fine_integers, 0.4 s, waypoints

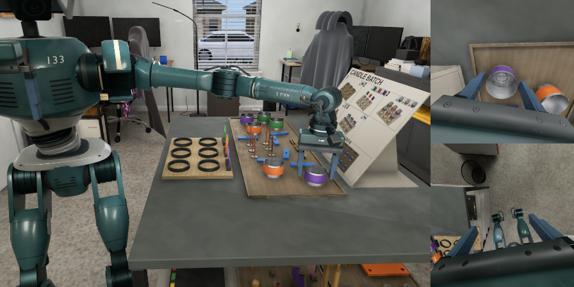R 416 1 275, 0 0 -100, 0 -100 0, 110. L 390 701 35, -1 0 -100, -51 -86 1, 74. Base. Camera 1005 204 430, -88 29 -38, 31 95 0
41646,126,27507,-31404,7,1,11000,38983,70126,3522,30276,-8275,-145,7413,0,0,0

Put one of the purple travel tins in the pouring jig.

41636,107,27510,-31409,15,2,11000,38954,70126,3356,30283,-8279,-136,4713,-9,10,4
